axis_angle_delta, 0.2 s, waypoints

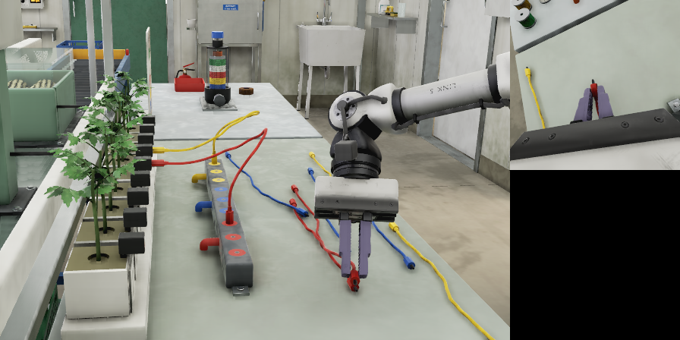R 764 151 70, 29 57 -77, 89 -45 0, 11. Base. Camera 1168 811 432, -35 -89 -29, -93 36 2

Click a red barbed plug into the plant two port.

position: 2.2 -0.8 3.2; rotation: 0.00 0.00 -1.00 19.0; gripper: 0.0
base: 0.0 0.0 0.0
